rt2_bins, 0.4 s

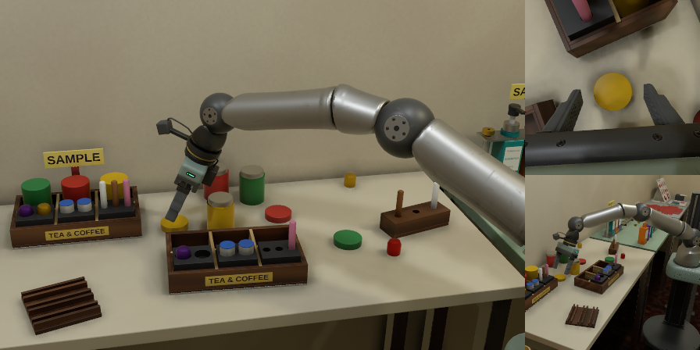R 610 -545 872, 38 -13 -91, -34 -94 0, 75. Camera 745 754 1573, -21 -87 -44, -97 23 2

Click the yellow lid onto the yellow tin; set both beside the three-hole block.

0 129 128 101 128 128 128 81
